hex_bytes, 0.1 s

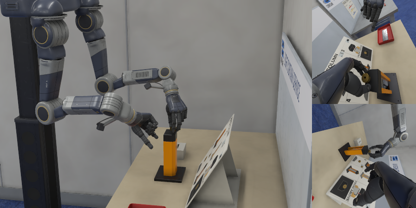R -20 609 1565, 63 77 -12, 19 0 98, 60, tips 15 -4 125, 15 98 125, 6 43 74, -10 41 66, -22 39 60. L 66 644 1815, -1 100 1, -33 -1 94, 33, tips 15 -23 125, 24 -71 125, 6 -70 125, -9 -39 63, -22 -40 57. Base. Camera 871, 0 29 96, 100 1 0

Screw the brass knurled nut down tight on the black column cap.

8008008008008008006088008008008008008008008008008008008008008008008007F38038068025A5A81800800800800800800800800800800800800800800800800800800
